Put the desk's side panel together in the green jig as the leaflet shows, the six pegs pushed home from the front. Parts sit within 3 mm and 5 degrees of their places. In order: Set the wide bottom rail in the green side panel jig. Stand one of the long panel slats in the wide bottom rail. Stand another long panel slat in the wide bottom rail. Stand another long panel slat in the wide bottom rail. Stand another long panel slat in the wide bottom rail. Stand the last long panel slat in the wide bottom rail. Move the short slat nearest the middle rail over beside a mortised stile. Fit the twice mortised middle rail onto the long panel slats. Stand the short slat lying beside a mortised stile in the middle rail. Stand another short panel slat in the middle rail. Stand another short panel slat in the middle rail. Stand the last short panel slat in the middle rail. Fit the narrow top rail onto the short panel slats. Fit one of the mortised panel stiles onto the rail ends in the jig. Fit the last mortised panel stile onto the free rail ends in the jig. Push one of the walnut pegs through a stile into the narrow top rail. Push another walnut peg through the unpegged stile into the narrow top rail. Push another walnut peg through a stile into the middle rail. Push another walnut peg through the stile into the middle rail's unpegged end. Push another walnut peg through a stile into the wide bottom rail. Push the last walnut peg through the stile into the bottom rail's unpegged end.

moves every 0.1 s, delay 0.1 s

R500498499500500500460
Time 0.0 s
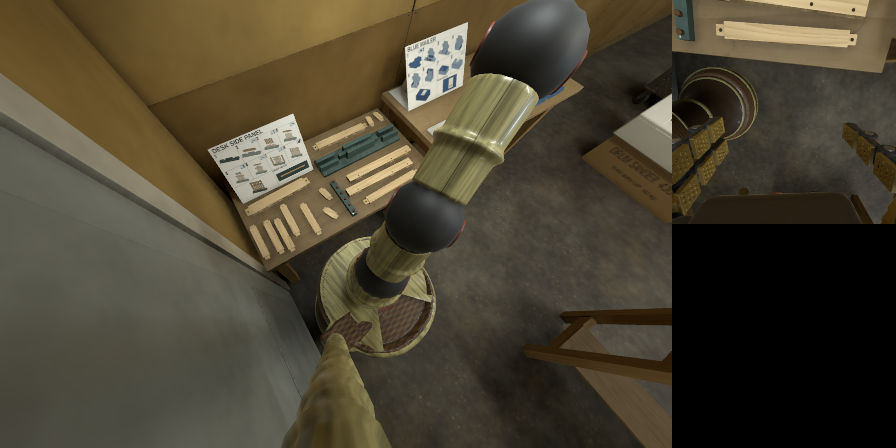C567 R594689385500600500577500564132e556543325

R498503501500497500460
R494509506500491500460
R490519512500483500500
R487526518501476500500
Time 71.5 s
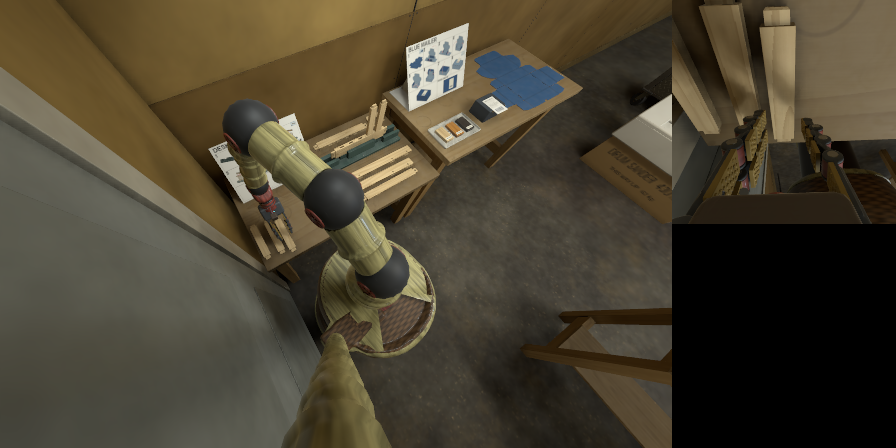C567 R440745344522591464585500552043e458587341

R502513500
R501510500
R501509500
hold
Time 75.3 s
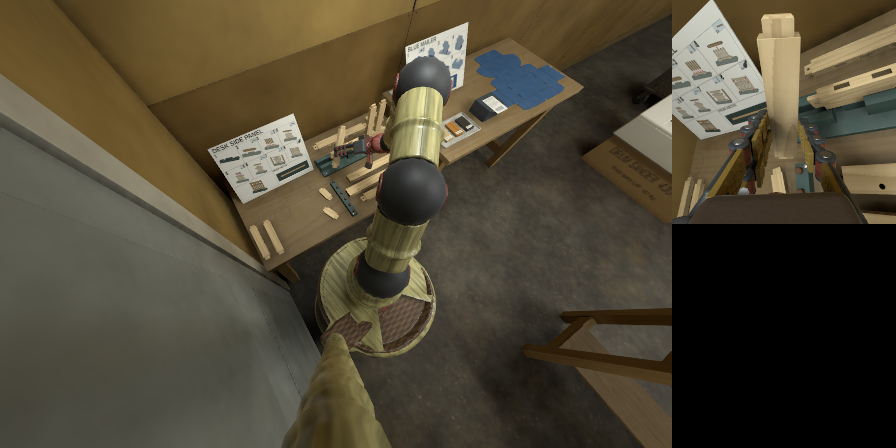C567 R506710437433562541574549547033e542577356

R537479550525505492500
R537480549524505490500
R535481547522505489500
R531484543520505489500
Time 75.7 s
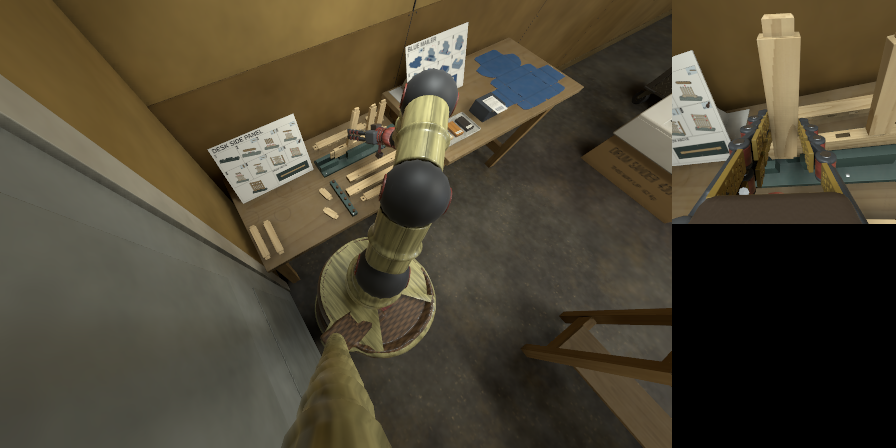C567 R522703458443551565581522554033e547581354

R524492535516504490500
R518502525512503492500
R509509514507501495500
R502511504
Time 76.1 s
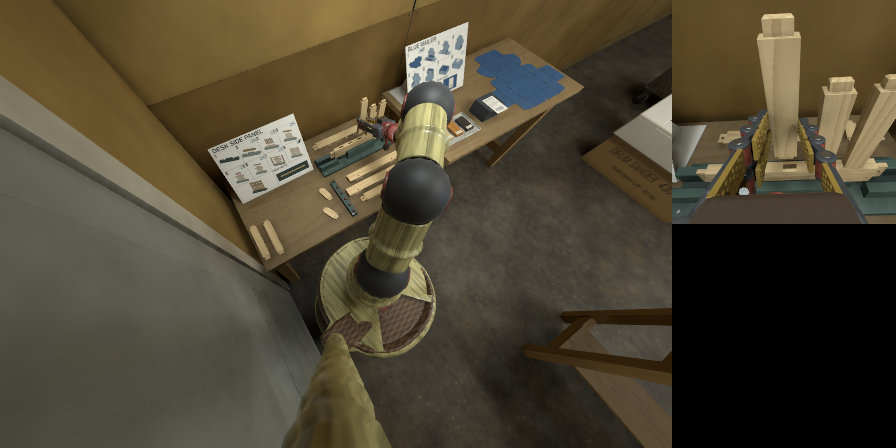C567 R533702472453543577585501552033e549588356

R498505500
R497500498
hold
R498498498500500500500
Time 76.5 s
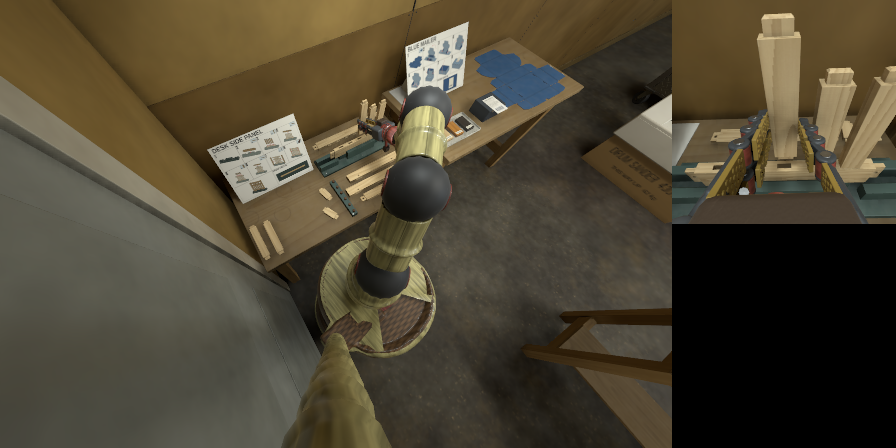C567 R533704472453543577585499552033e549592357

hold
hold
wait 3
R499498498
R498497497
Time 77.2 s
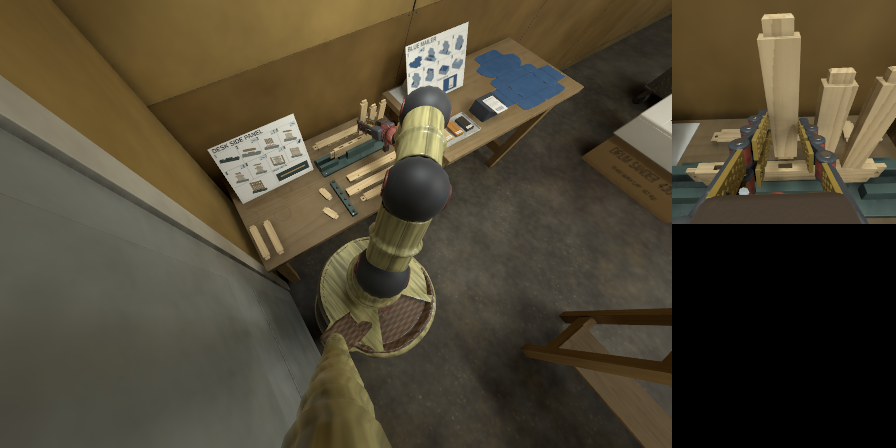C567 R533704472453543577585499552033e549591357

hold
hold
hold
hold
R500499499
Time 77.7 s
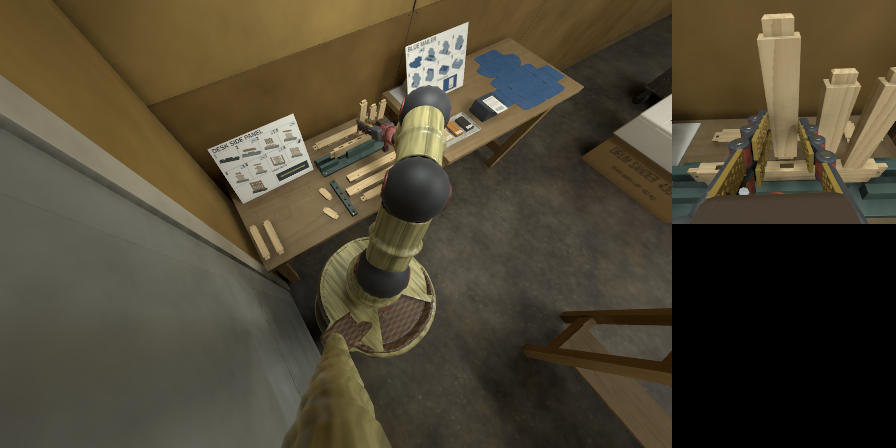C567 R532704472453543577585499552033e549591357

R500501499
R500503499
R500504499
R500503499
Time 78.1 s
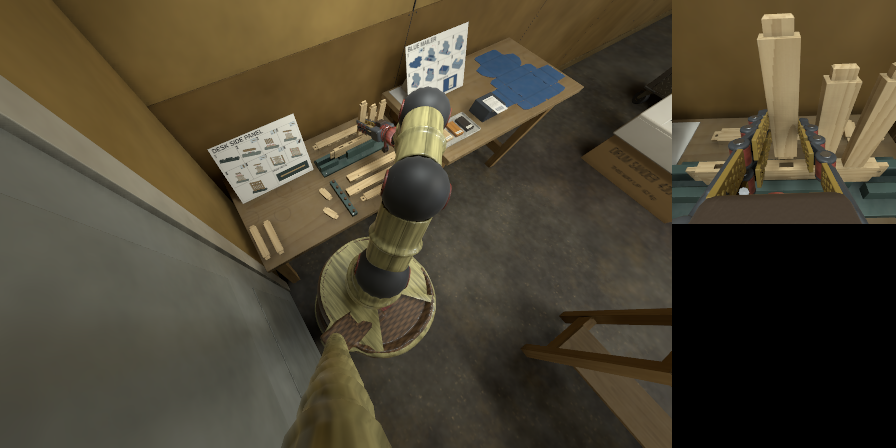C567 R532706472453543577585499552033e549592357

R500503499
R500504498
R500504498500500501500
R500504499
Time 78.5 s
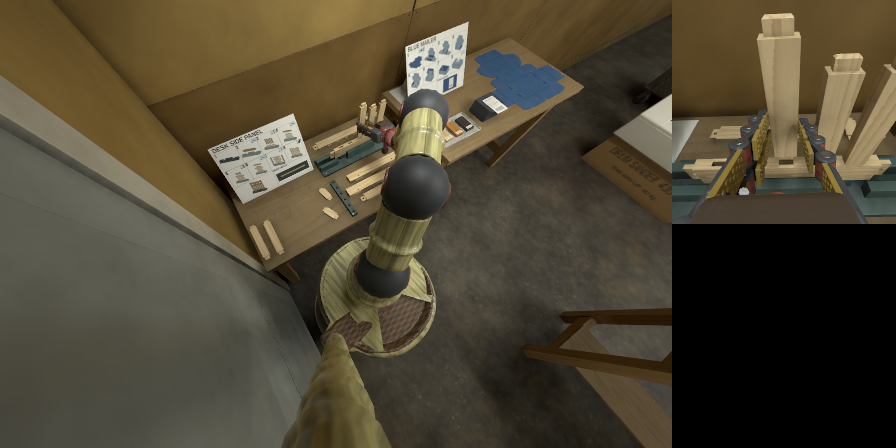C567 R532708472453543577585499552033e549594358

R501503500
R500503499
R500503499500501500500
R500504498
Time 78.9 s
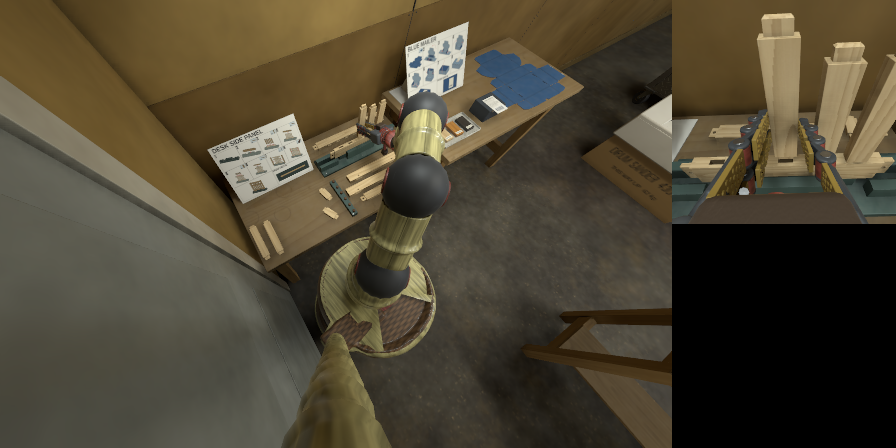C567 R532710472452542577585500552033e550596359

R500504498
R500504498
R500503499
R500504499
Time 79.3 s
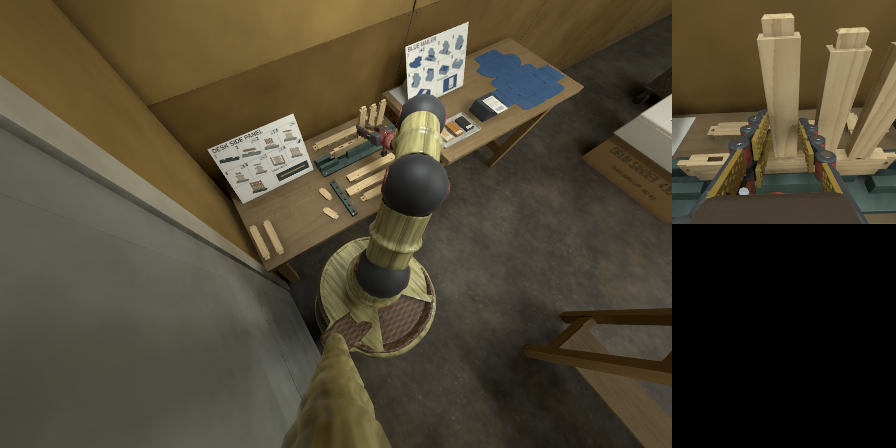C567 R532713472453542577586500552033e550598359

R500503499
R500504499
R500503499
R500503498
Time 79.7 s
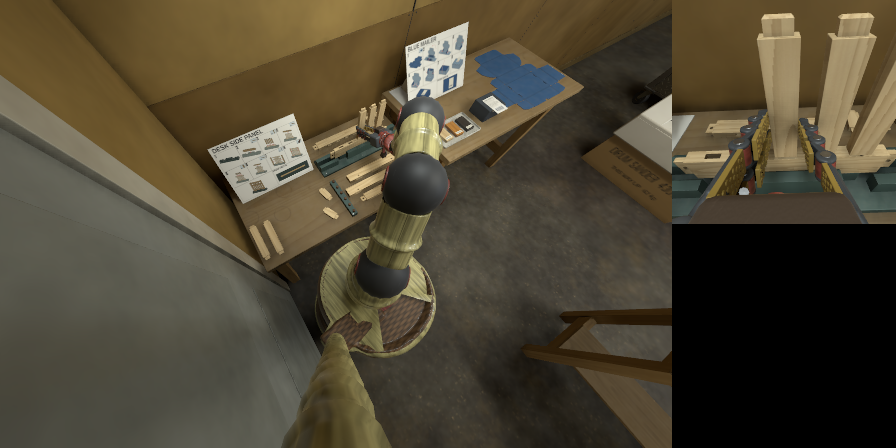C567 R532715473453542577585500552033e550600360

R500501498
hold
R499499499
hold
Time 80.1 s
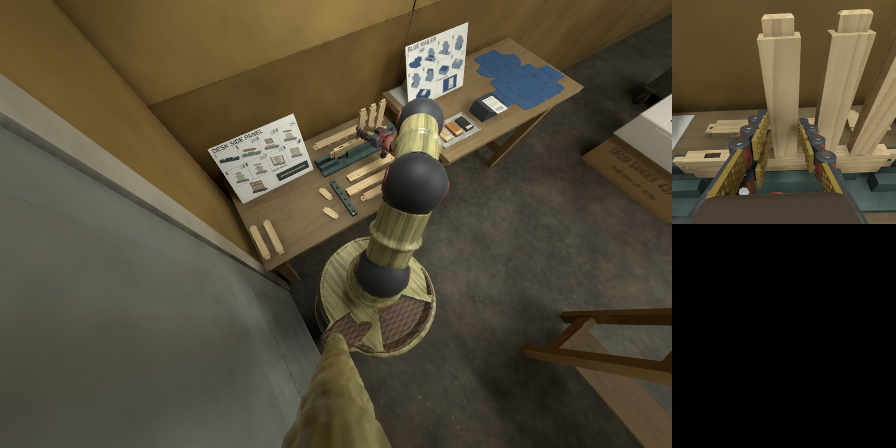C567 R533716473453542578585500552033e550601361

hold
hold
R500499498
R500498499
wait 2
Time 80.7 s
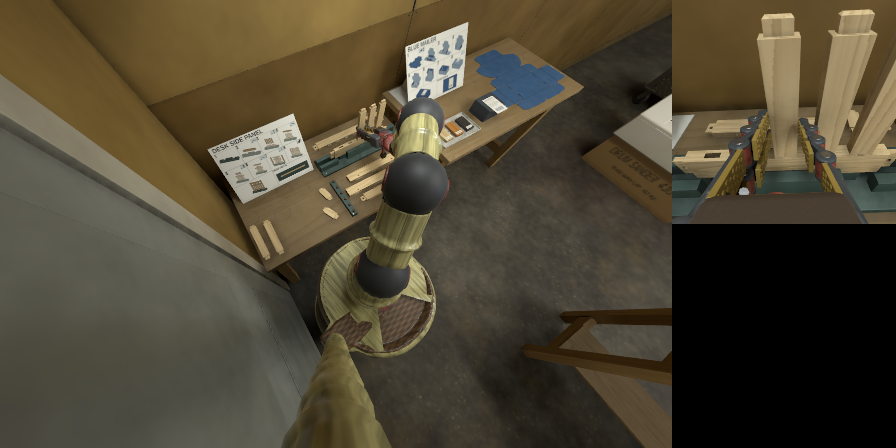C567 R532716473453542577585500552033e550601360

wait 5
R500498499500500500510
hold
hold
hold
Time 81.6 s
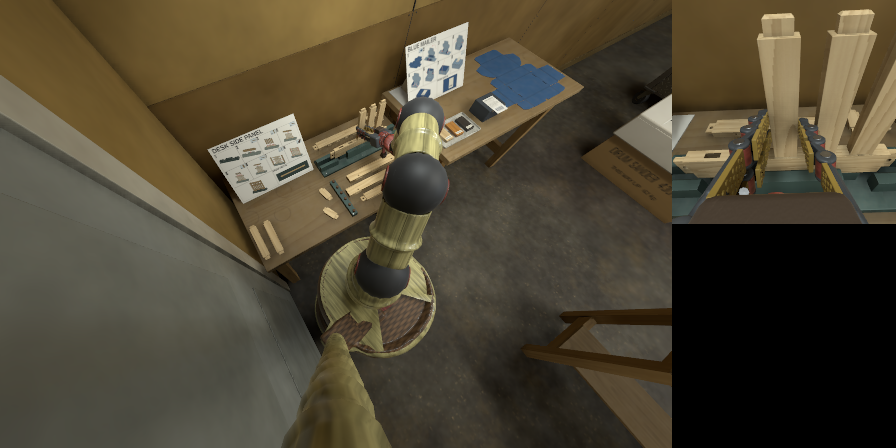C567 R532716473453543577585501552033e550601360

hold
hold
hold
hold
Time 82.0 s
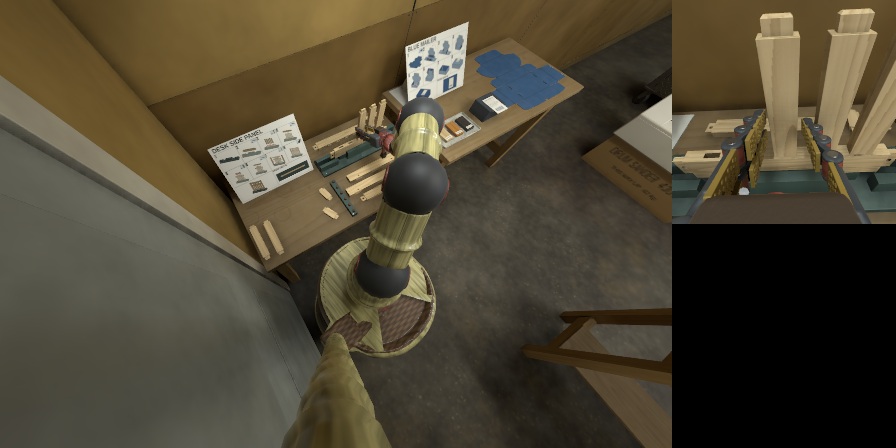C567 R532716473453543577585500552043e550601360

R500497497
R503493492
R507488484
R505484472497499502500
R496485461493499506500
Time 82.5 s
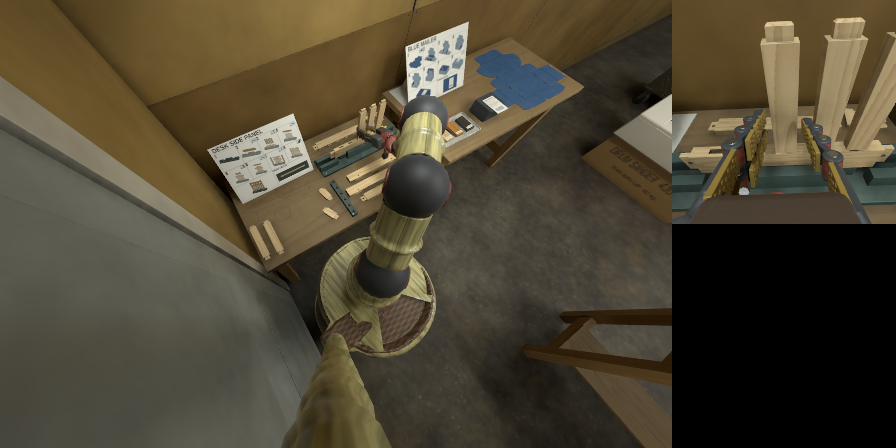C567 R534713468453543577586501552043e551598358

R478494454487497510500
R462504451482496512500
R453510451478494512500
R451510450476493512500
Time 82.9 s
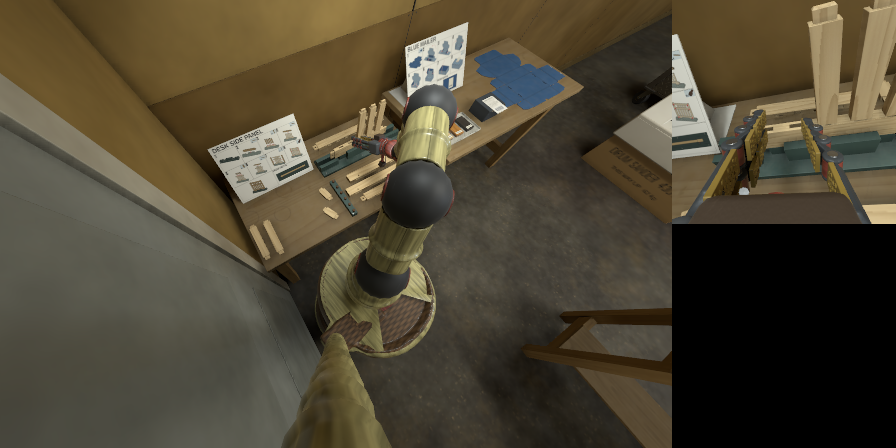C567 R524712450444550566582523552043e549588353

R451510448475493510500
R452509448474493508500
R452510448474492505500
R452510448473492503500
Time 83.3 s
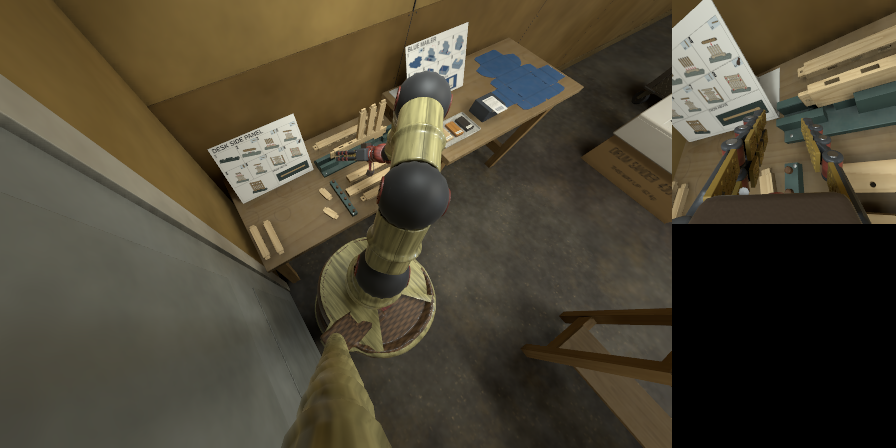C567 R505716430432561541573550546043e544582354

R452510448473492500500
R452510448474492497500
R452510447475491494500
R452510447475490492500
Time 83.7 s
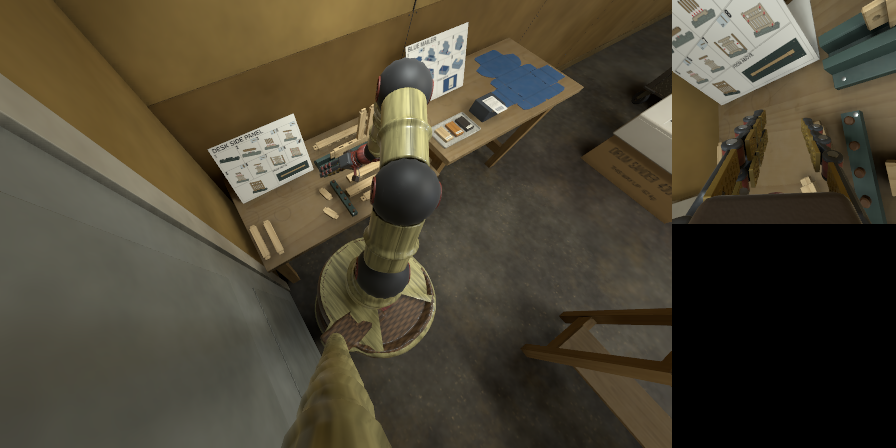C567 R486721409431572510570563532043e534577357

R453509448477490489500
R454510447479489486500
R453509448482487483500
R453510447484486481500
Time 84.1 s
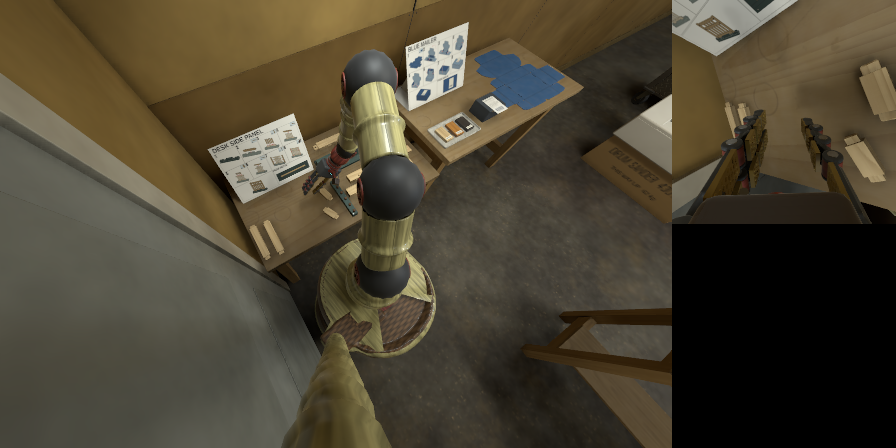C567 R467726387445580477577559523043e516575359

R454510449488486480500
R455510449491485479500
R455509449495484478500
R455509449499484477500
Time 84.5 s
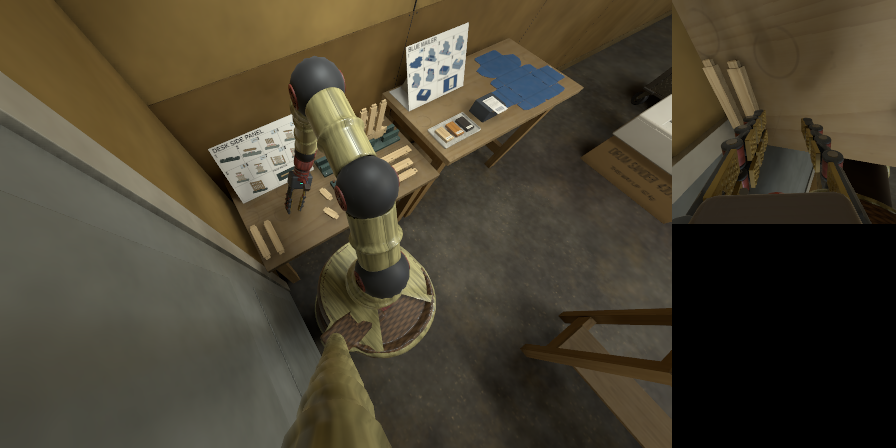C567 R449730367478587455586539533043e491576356

R457509451503486478500
R459508455506489481500
R466509463507493485500
R474511471506497489500
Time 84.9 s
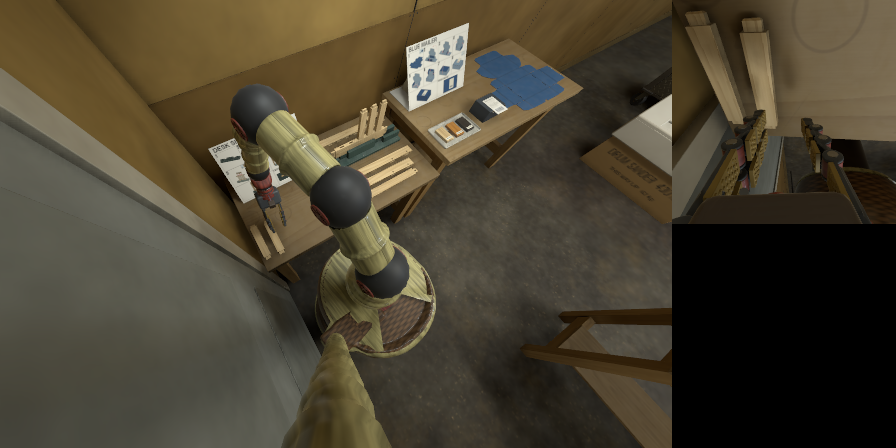C567 R434734350510590458586513549043e464580343

R486513483504500494500
R494513493502501498500
R500508499
R501502500
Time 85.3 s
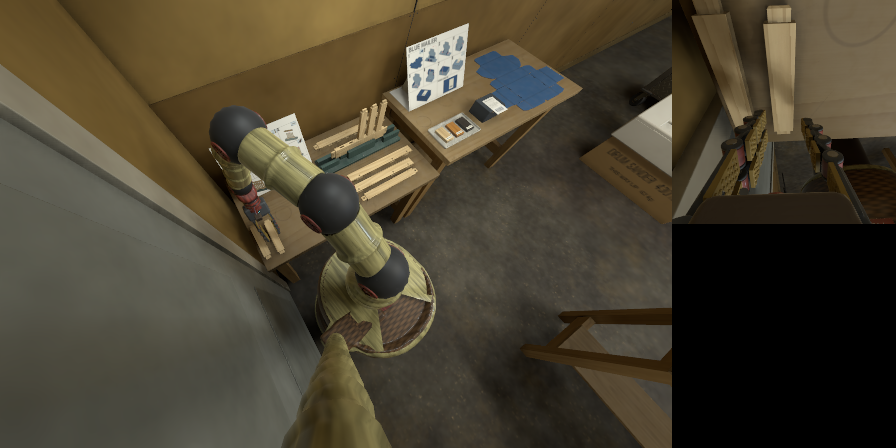C567 R427740342522591464586499552043e454585336

hold
R501499499500500500500
hold
hold
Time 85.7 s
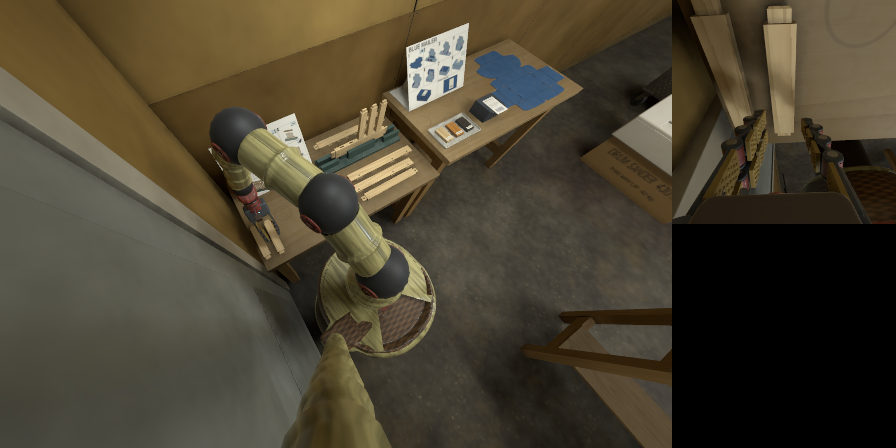C567 R426741341522591464586500551043e453586336

hold
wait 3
R502498501
R503498501
hold
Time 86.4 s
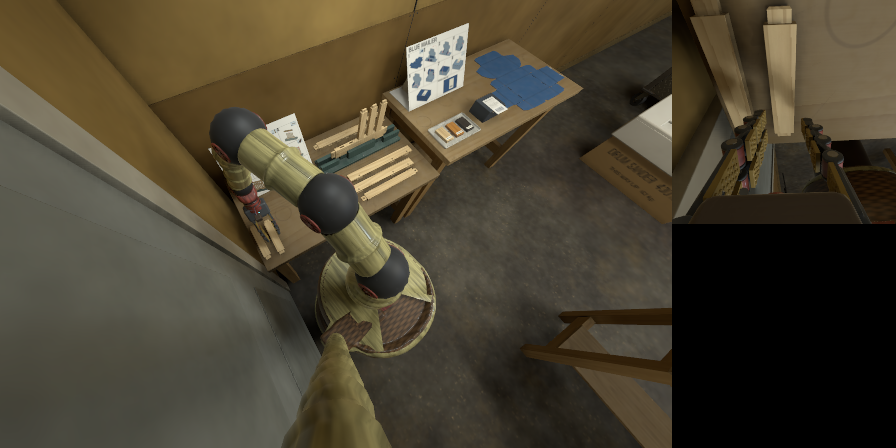C567 R427741342522591464586500551043e453586336

R502499500
hold
hold
R501504499
R500512498
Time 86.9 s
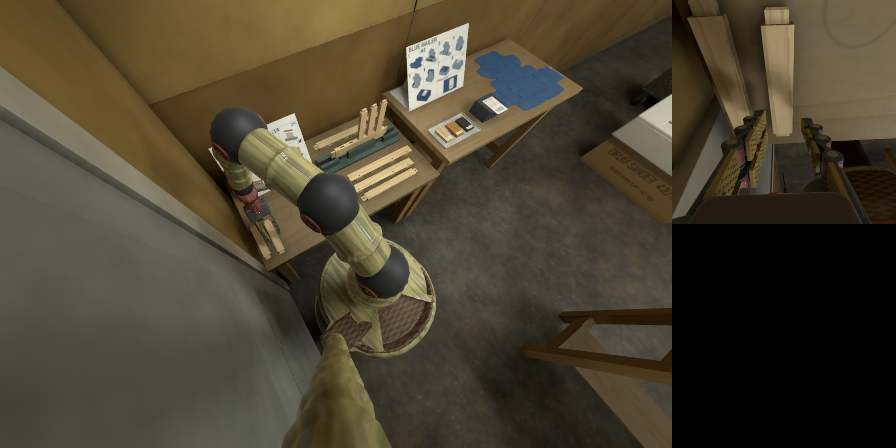C567 R427741342522591464586500551043e453586336

R500520498
R500523499
R501521498500501501500
R501515499
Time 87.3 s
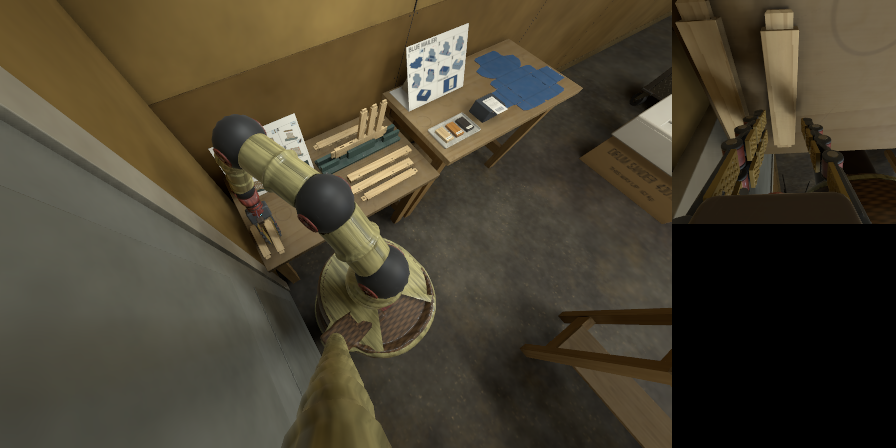C567 R427749341522590464586499551043e451593337

R502507500500500501500
R502501500
hold
R501500499500500500480
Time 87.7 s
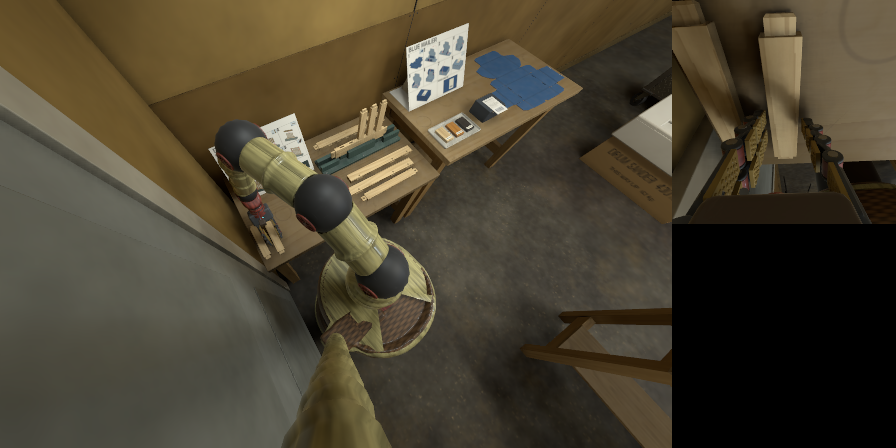C567 R426753341521591463586501551043e450596339

hold
hold
R502500500
hold
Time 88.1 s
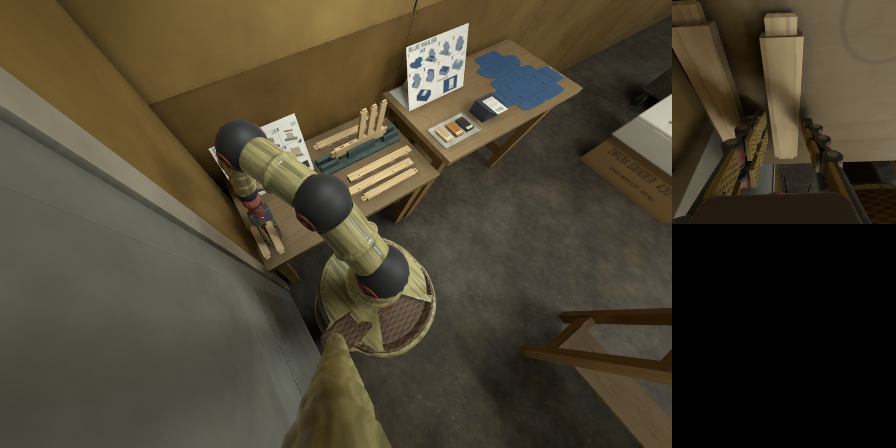C567 R426753341521591463586501551042e450596339

hold
hold
hold
hold
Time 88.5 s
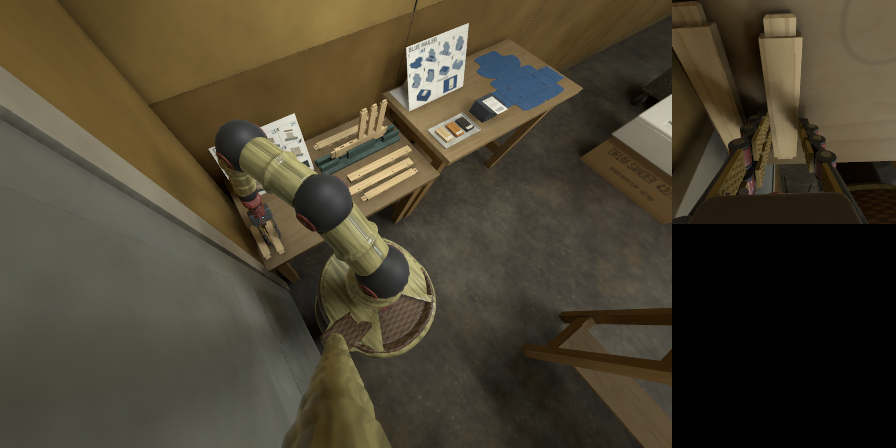C567 R426753341521591463586501551033e450596339

hold
R504489501
R507477505502499501500
R515466518506497505500
R525464530509495508500
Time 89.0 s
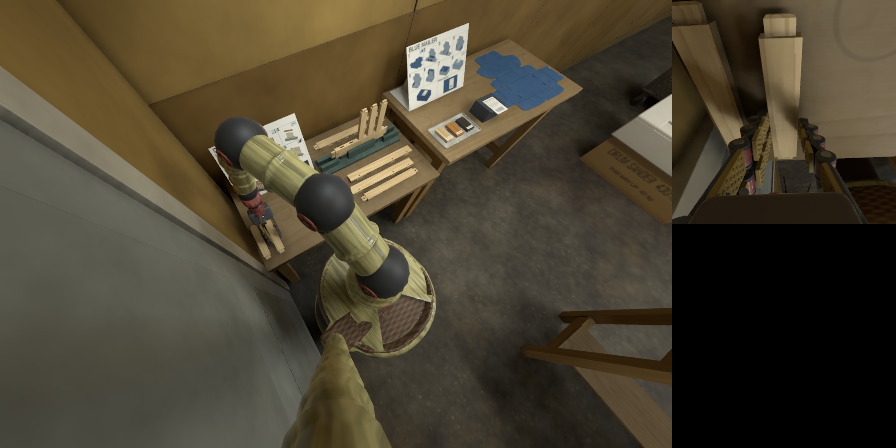C567 R428749342521591464586501551033e452592338

R535469543513496509500
R540475550517497509500
R542479553519499509500
R541479554519501509500
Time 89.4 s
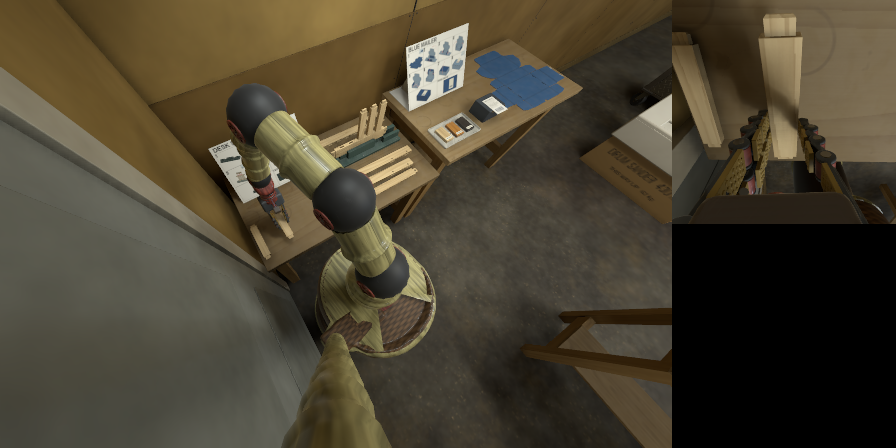C567 R440737358509598482583502556033e467575339

R542479553519503510500
R542479553519504511500
R543478553519504510500
R543479554519503509500
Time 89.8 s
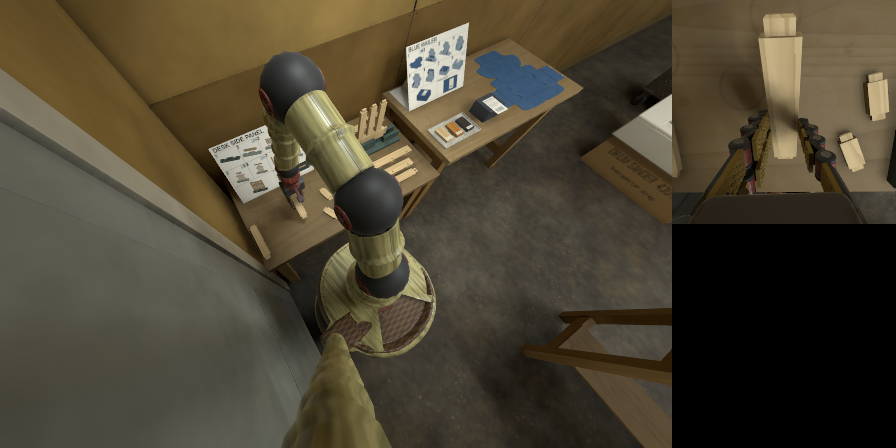C567 R456729380494599508584501554033e485564341

R543479554520502507500
R544479555521502506500
R547477557521502504500
R546477556522502502500
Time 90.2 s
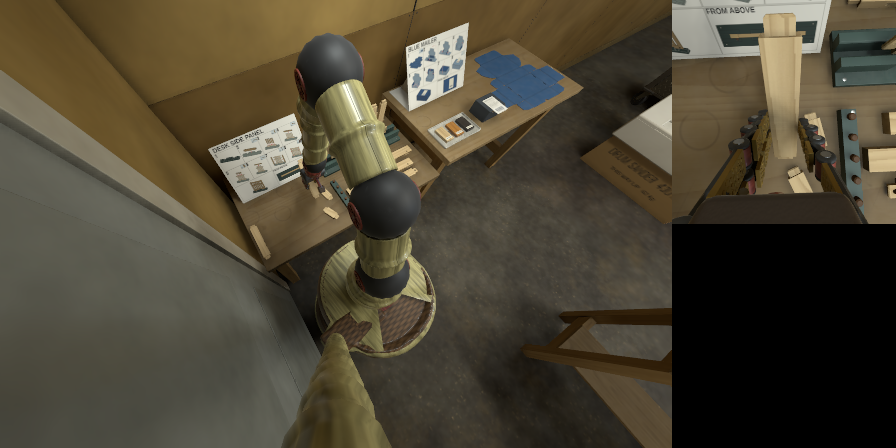C567 R472721402483592535586497550033e500560342

R544477555523502500500
R544478554522502499500
R543478554521502502500
R543478553520500507500
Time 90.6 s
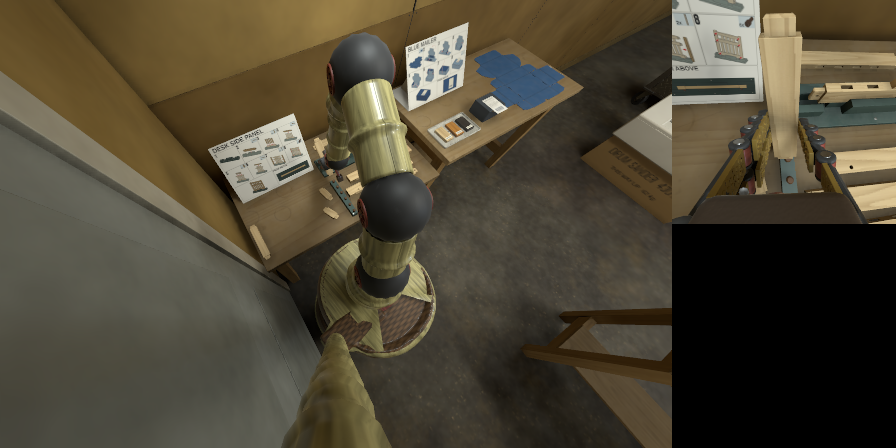C567 R490713424483578561588484546033e511562345

R543478552516498513500
R542478552512496516500
R540479550508495517500
R538482546506493516500
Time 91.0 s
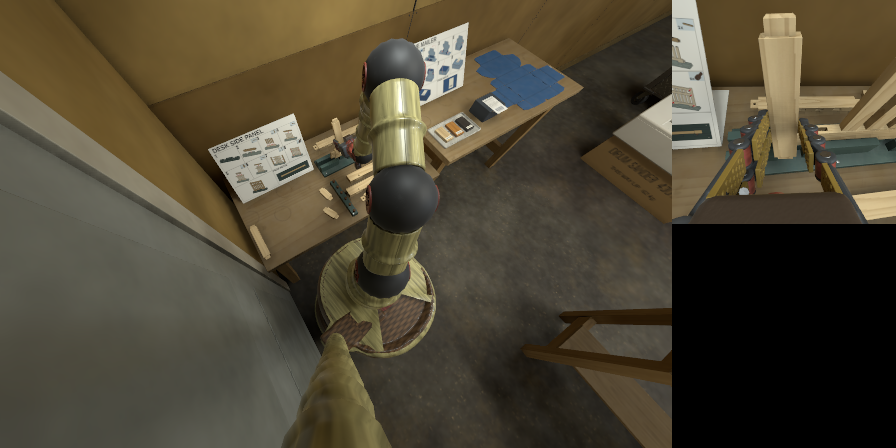C567 R507704446471559575589488544033e528568353

R531490537507493512500
R524499528507495508500
R514507516506498504500
R506510507
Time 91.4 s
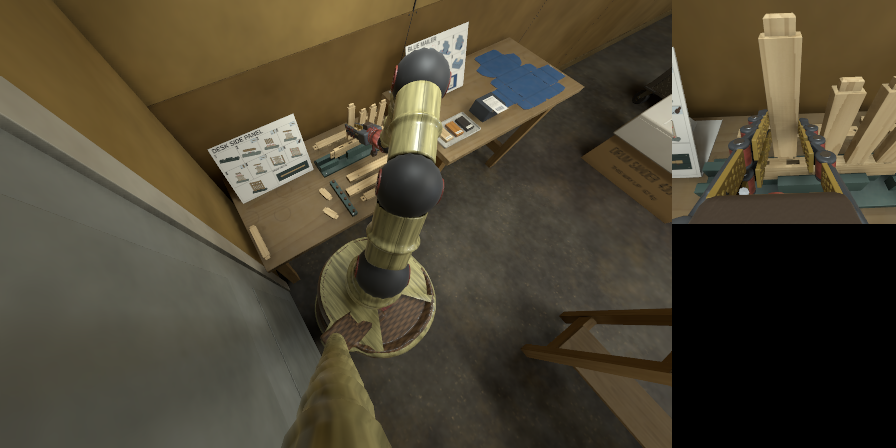C567 R519701462454545576586499552033e542577361

R501507500
R500501499501500500500
hold
hold
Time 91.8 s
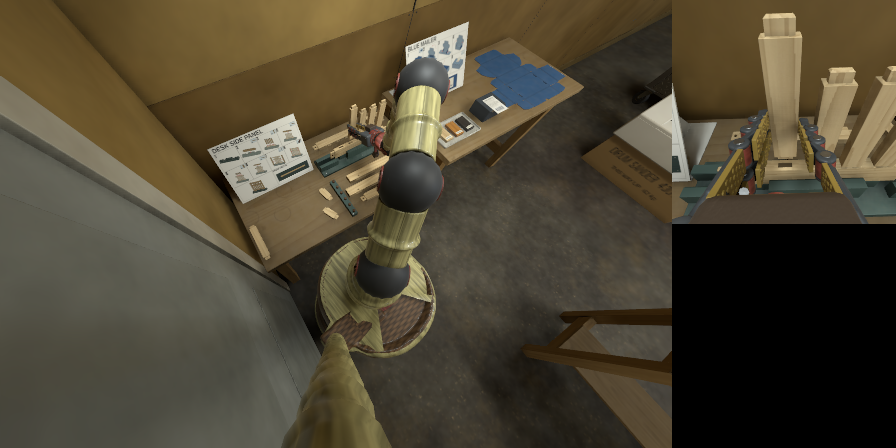C567 R521704464453542578585499552033e545581363

hold
hold
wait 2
R499498498
R498498497
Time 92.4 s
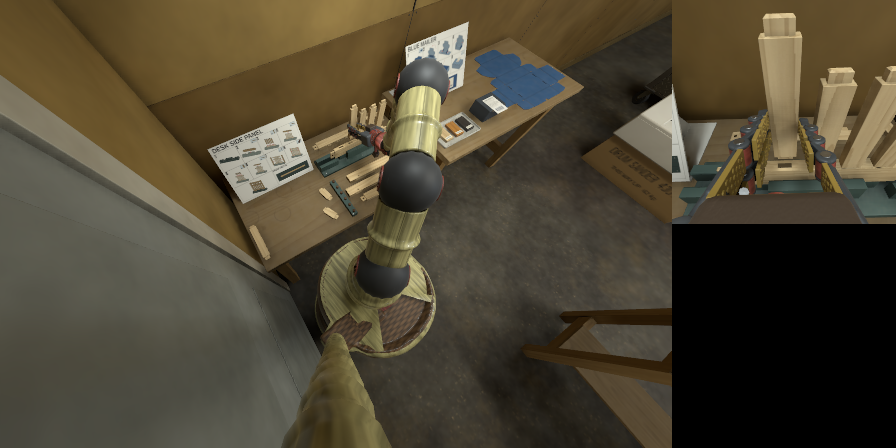C567 R521704464453542578585499552033e545582363

hold
R499497498
hold
hold
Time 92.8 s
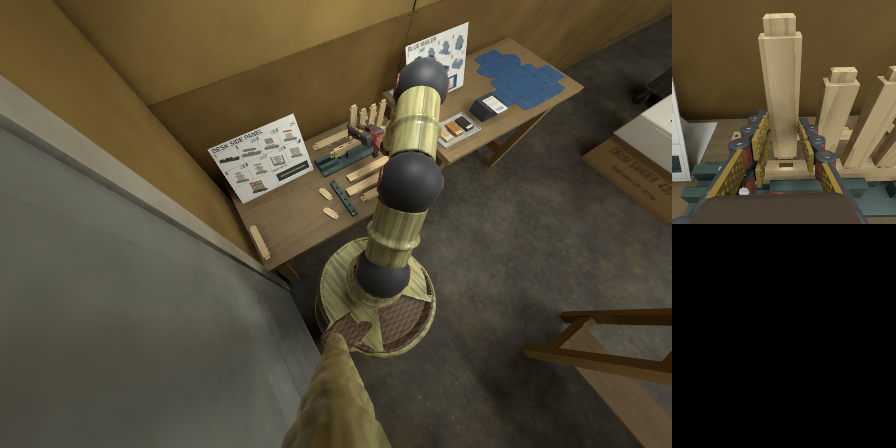C567 R520704464453542578585499552033e544581363

R500498499
R500500499
R500502499
R500504499
R500504499
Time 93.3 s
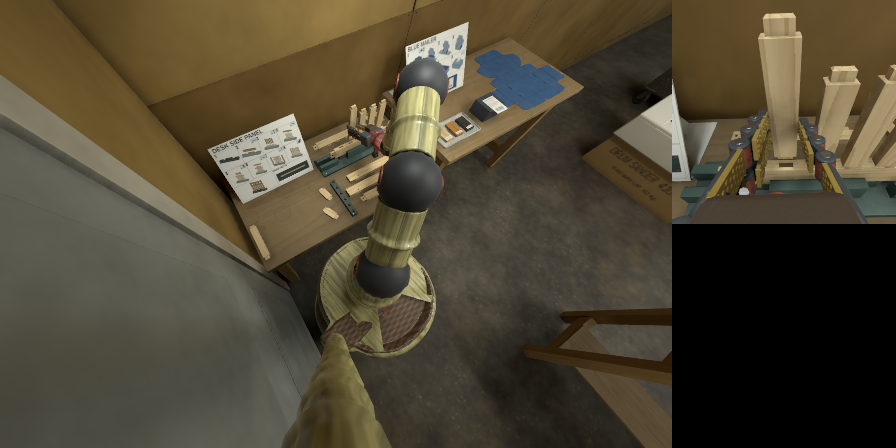C567 R520705464453542578585499552033e544582364

R499504499
R499503499
R500503499
R500503499
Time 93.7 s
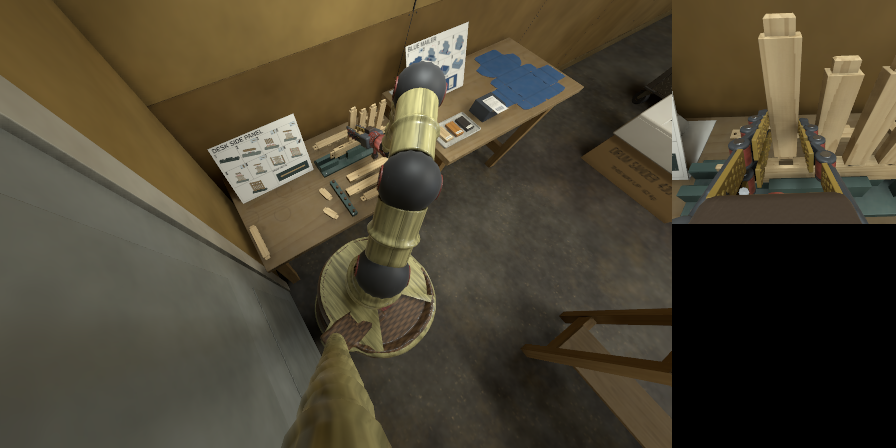C567 R520707464453542578585499552033e544584365

R500504499
R500504499
R500504499
R500503499
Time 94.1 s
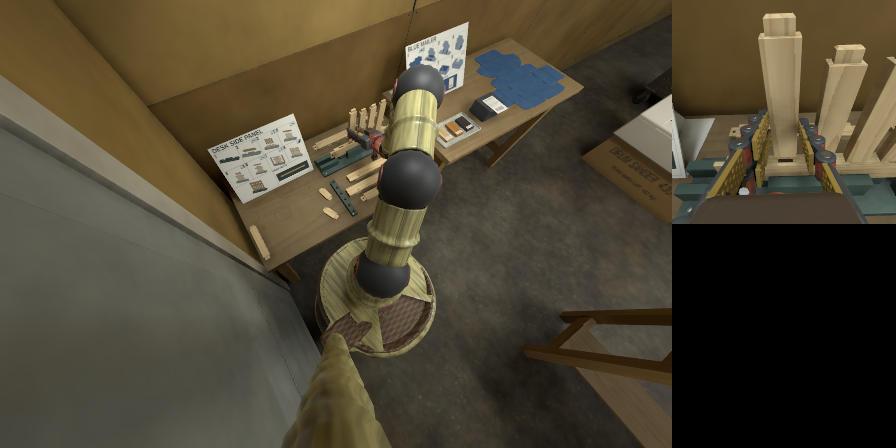C567 R520710465453542578585499552033e545586366

R499503499
R499503499
R500504499
R500504498
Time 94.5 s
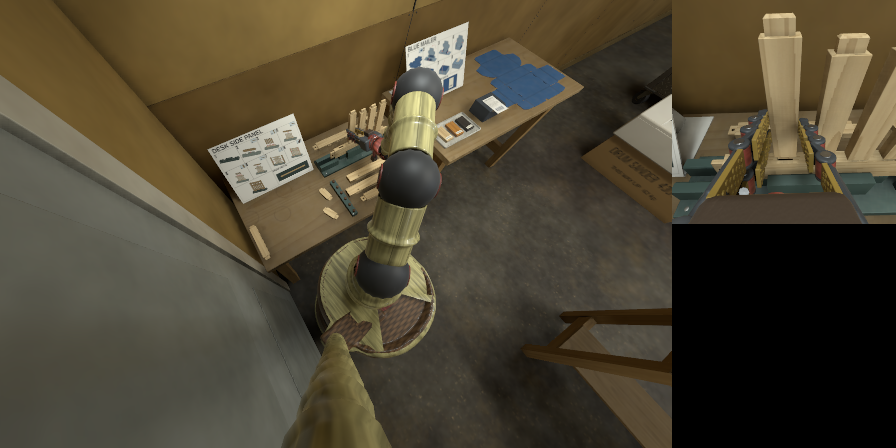C567 R520712465453542578585499552033e545588367

R500504498
R500503499
R500503499
R500503499
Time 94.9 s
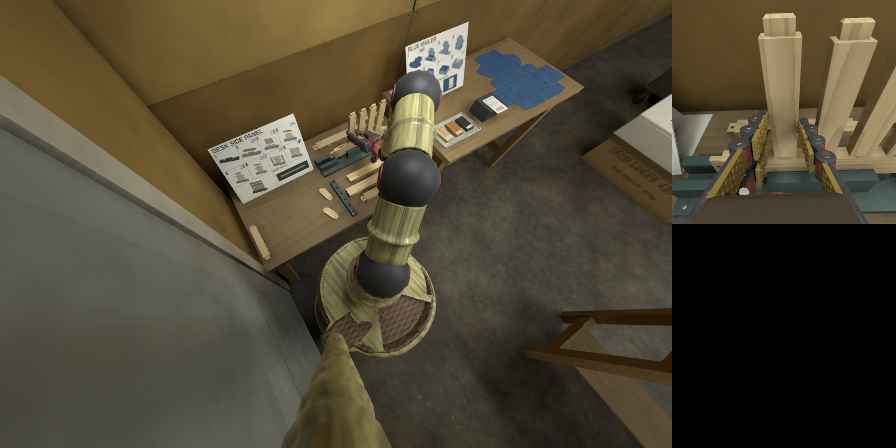C567 R520714465453542578585499552033e545590367

hold
hold
hold
R500498499
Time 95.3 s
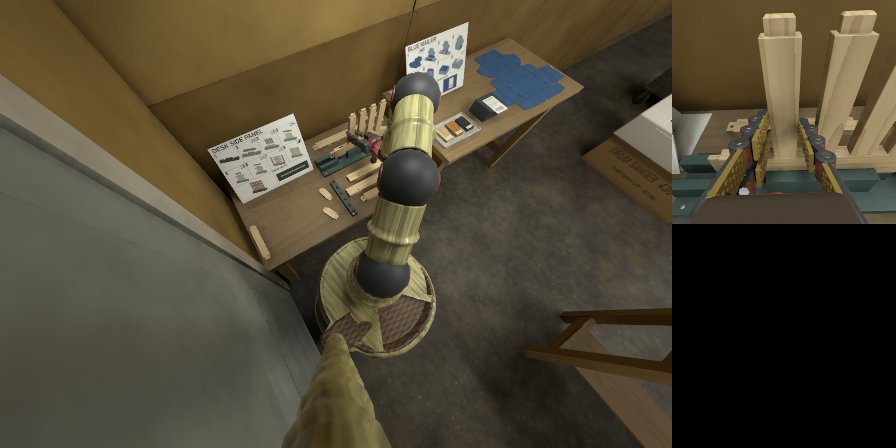C567 R520716465453542578585499552033e545591368

hold
hold
R500498498500500500510
hold
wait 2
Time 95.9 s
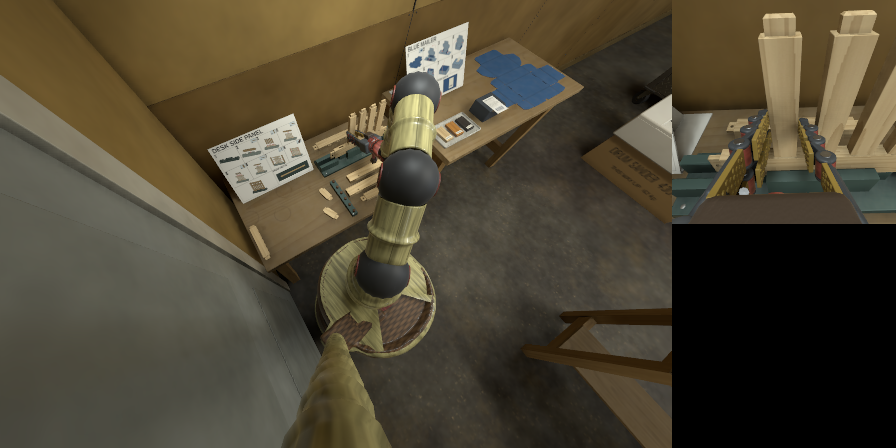C567 R520716465453542577585499552033e545591368

hold
hold
R502495496
R506490489
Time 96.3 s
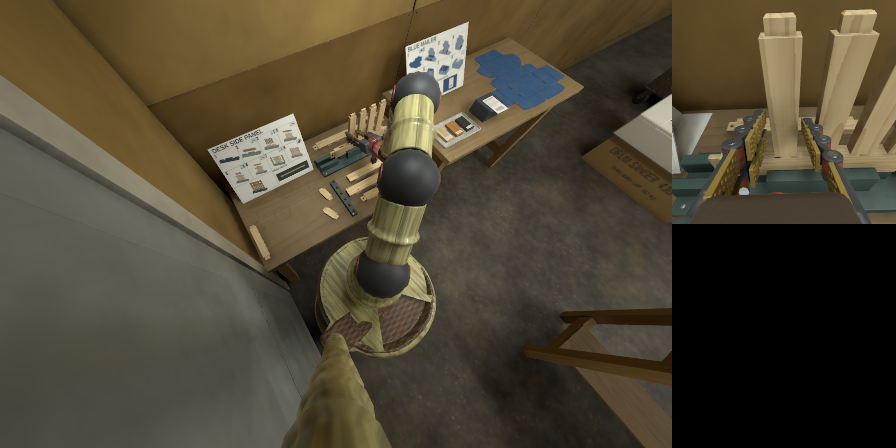C567 R520716465453542577585499552043e545591368

R506485478499501499500
R501483466496503498500
R487488458494506495500
R468498454493509489500
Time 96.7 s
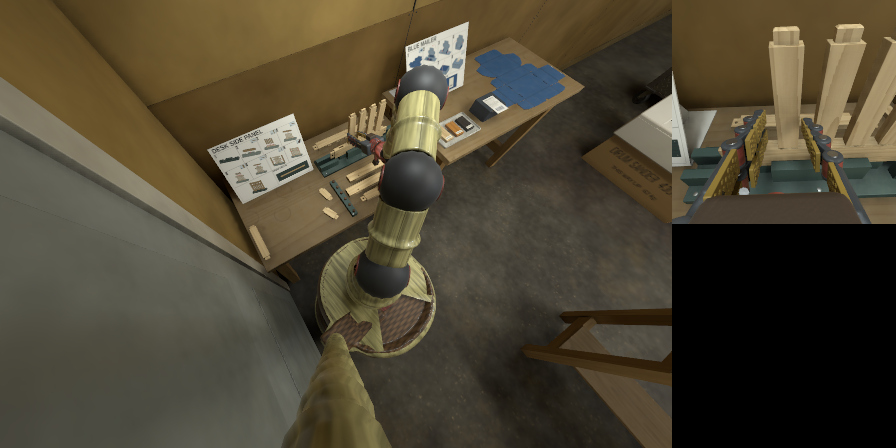C567 R522711457455545577586499551043e545584363

R454507452493509484500
R450511451492508482500
R451511450490505484500
R452510449486502487500
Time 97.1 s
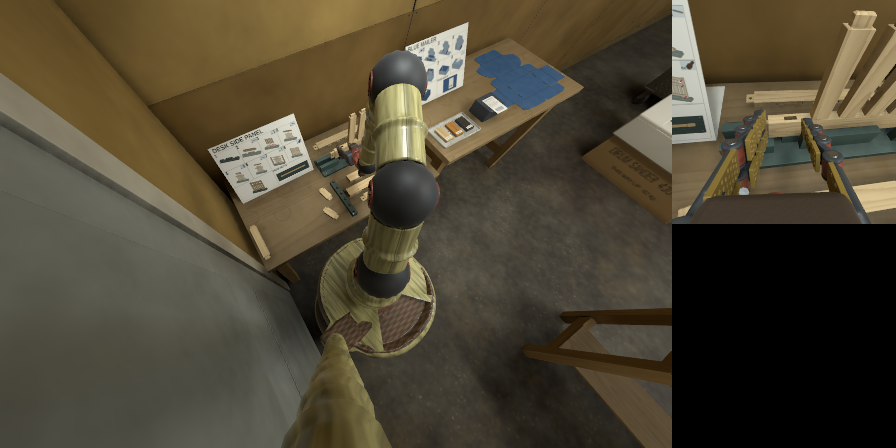C567 R507713438475559577590486541043e526572354

R452509449483500491500
R451509449481499497500
R450510448480498500500
R450509449479497501500
